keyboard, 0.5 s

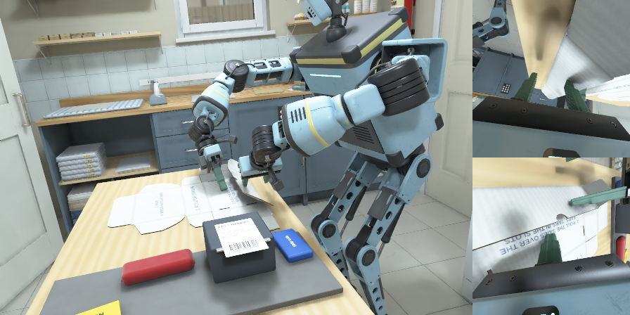R -76 402 964, 30 77 -56, 18 -62 -76, 0. L 24 377 929, -14 72 67, -97 2 -22, 55. Base. Camera 1220, -3 31 95, 100 9 0

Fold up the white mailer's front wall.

L> a1 f3 z5
